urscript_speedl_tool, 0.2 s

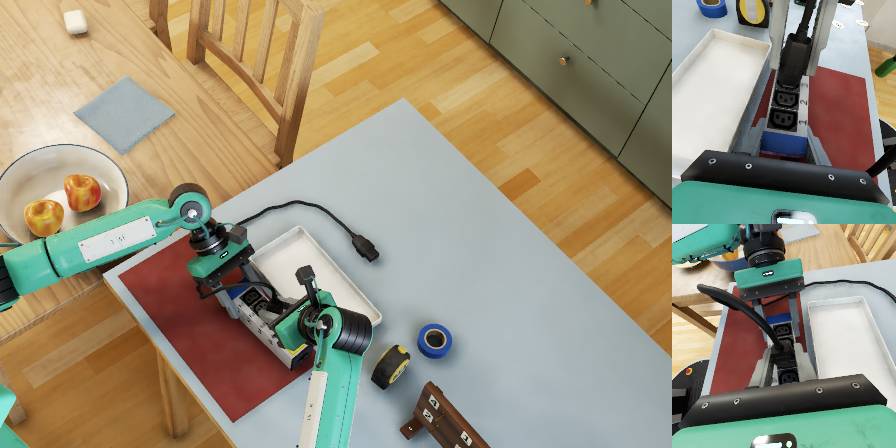R 49 1574 848, -52 68 53, 72 0 70, 30. L -1 1632 892, 51 69 -51, -71 0 -70, 50. Camera 1656, 8 83 55, 99 -10 0

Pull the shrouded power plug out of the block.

speedl(in_tool([-0.010, -0.001, 0.006, 0.00, 0.00, 0.00]), a=5) # right
rq_move(208) # right
speedl(in_tool([0.000, 0.000, 0.000, 0.00, 0.00, 0.00]), a=5) # left
rq_move(163) # left
